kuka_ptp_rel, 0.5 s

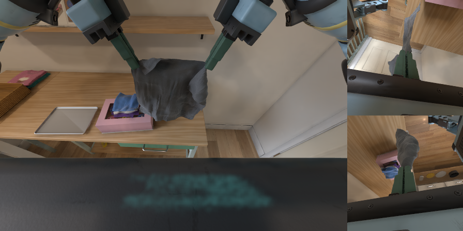R joints 106 33 -59 106 112 -101 -9, 368 -92 426, 1 35 -94, -100 0 -1, 1. L joints 106 34 -60 105 113 -101 -10, 371 98 427, 0 -35 -94, 100 1 -1, 2. Torso joints 515. Base. Head 0 52. Camera 90 -1 573, 62 0 -79, 0 -100 0

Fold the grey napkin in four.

R: GRIP(0.0)
L: GRIP(0.0)
SET_base({forward 0.0, left -36.2, turn_left 0.00})
